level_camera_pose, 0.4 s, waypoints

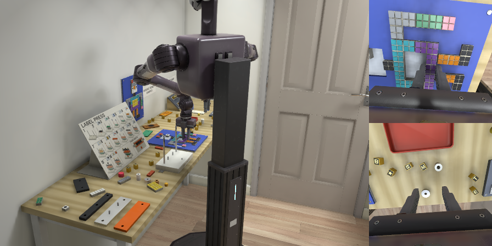R 153 655 2100, 0 100 0, 37 0 93, 47. L 13 738 1798, 1 100 -1, 93 -1 -37, 20. Base. Camera 766, 0 34 94, 100 -1 0
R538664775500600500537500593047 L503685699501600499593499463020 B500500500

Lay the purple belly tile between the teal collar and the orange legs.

L503685699501600499593499463035
